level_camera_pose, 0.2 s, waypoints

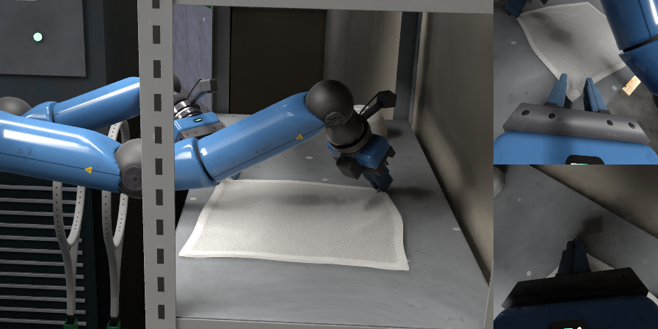R 244 492 1281, 49 74 46, 69 0 -72, 4. L -27 493 1306, 56 53 -64, -75 0 -66, 34. Camera 1885, 1 34 94, 100 -2 0
R561623570549574546569500428004 L493623576556553436425500434034

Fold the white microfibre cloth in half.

R561624570549573547569500427004 L494624577556553436425500434024
